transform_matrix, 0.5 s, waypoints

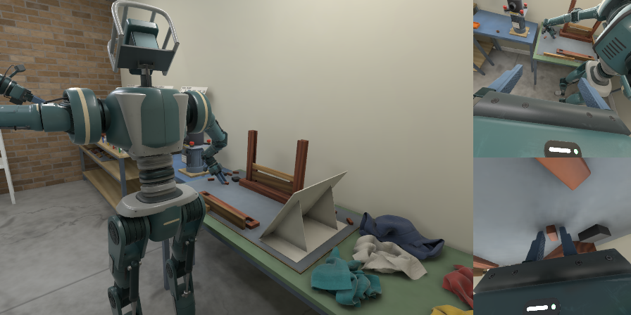R 312 -603 27, -53 -29 -80, 49 -87 0, 30. L 362 258 528, -3 -86 -51, -100 4 -1, 110. Base. Camera -887 383 620, 71 -65 -26, -67 -74 3
right matrix: 0.698 0.485 -0.526 0.312 0.390 -0.874 -0.290 -0.603 -0.601 -0.003 -0.800 0.027; gripper: 0.030
left matrix: -0.026 -0.999 -0.033 0.362 -0.514 0.042 -0.857 0.258 0.858 -0.005 -0.514 0.528; gripper: 0.110
base: 0.000 0.000 0.000

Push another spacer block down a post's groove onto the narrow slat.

right matrix: 0.698 0.486 -0.526 0.312 0.390 -0.874 -0.290 -0.603 -0.601 -0.003 -0.800 0.027; gripper: 0.000
